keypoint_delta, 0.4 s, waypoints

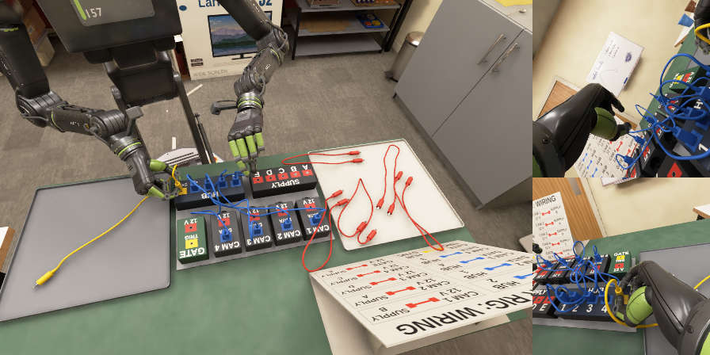R -195 557 339, 76 65 1, 1 0 -100, 2, tips 18 33 107, 19 55 110, 7 45 63, -10 43 56, -22 42 51. L -15 466 340, 28 65 -71, 33 63 70, 12, tips 15 -27 124, 15 -66 125, 6 -43 74, -10 -41 66, -21 -39 59. Base. Camera 625, 4 82 56, 100 -5 0

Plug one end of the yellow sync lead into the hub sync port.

R500504501500500495500500504t502517489i503481486m500500500r500500500l500500500 L500500500502503504499497497t500500500i500500500m500500500r500500499l501501499 B500500500
